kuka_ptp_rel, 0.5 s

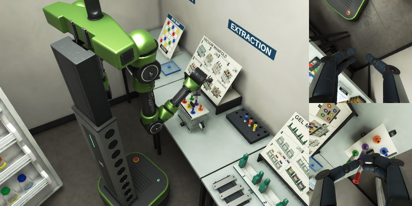R joints 14 -5 133 38 -93 139, 452 -227 1052, 13 10 -99, -75 -64 -16, 3, tips 0 -10 129, 12 9 130, -12 11 130. L joints 58 -16 128 -28 -95 -125, 202 482 946, 7 -12 -99, -50 86 -14, 22, tips 0 20 146, 12 -19 146, -12 -18 146. Torso joints 713. Base. Camera -482 -950 2148, 45 54 -71, 72 -69 -7

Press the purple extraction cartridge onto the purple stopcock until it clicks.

R: PTP_REL {A1 0.13, A2 -1.82, A3 -2.26, A4 0.17, A5 3.18, A6 -2.54}
R: GRIP(0.1)
R: SET_thumb({thumb_x 0.0, thumb_y 7.8, thumb_z -5.9})
R: SET_index({index_x 0.0, index_y -6.1, index_z -3.2})
R: SET_middle({middle_x 0.0, middle_y -6.2, middle_z -3.0})
L: PTP_REL {A1 -0.28, A2 0.02, A3 0.09, A4 -0.15, A5 -0.21, A6 0.15}
L: GRIP(22.3)
